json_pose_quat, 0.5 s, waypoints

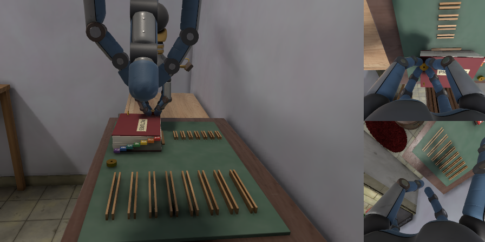R 610 -290 1158, 0 0 -100, 100 0 0, 9, tips 0 -14 179, 146 0 157, 0 14 179, -146 0 158. L 634 193 958, 0 1 -100, 69 -72 0, 17, tips 0 17 178, 19 -1 179, 1 -20 179, -18 -2 178. Base. Camera 613 -626 1217, 13 93 -34, 99 -12 5
{"right": {"position": [0.610, -0.290, 1.158], "rotation": [0.000, -0.706, -0.709, 0.000], "gripper": 0.009, "thumb": [0.000, -0.014, 0.179], "index": [0.146, 0.000, 0.157], "middle": [0.000, 0.014, 0.179], "ring": [-0.146, 0.000, 0.158]}, "left": {"position": [0.634, 0.193, 0.958], "rotation": [0.003, -0.928, -0.374, -0.001], "gripper": 0.017, "thumb": [0.000, 0.017, 0.178], "index": [0.019, -0.001, 0.179], "middle": [0.001, -0.020, 0.179], "ring": [-0.018, -0.002, 0.178]}, "base": [0.000, 0.000, 0.000]}

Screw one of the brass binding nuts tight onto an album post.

{"right": {"ring": [-0.146, 0.000, 0.157]}, "left": {"position": [0.633, 0.193, 0.957], "rotation": [0.002, -0.942, -0.337, 0.000], "gripper": 0.004, "thumb": [0.001, 0.015, 0.177], "index": [0.016, -0.001, 0.178], "middle": [0.001, -0.018, 0.178], "ring": [-0.016, -0.002, 0.177]}}
